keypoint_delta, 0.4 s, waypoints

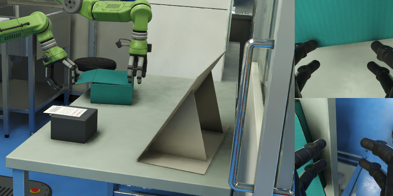R -292 497 1811, 43 90 -7, -89 44 14, 51, tips 19 -34 147, 18 33 147, -18 32 147, -18 -37 146. L -14 451 1800, -1 100 1, 16 -1 99, 80, tips 19 48 147, 18 -47 146, -18 -48 147, -18 48 146. Base. Camera 1342, 2 29 96, 100 -6 0

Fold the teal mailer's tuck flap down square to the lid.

R486449514461528507461502507t500500500i500500500m500500500r500503501 L486516503502501501501499492t500500500i500499500m500499500r500500500 B500500500
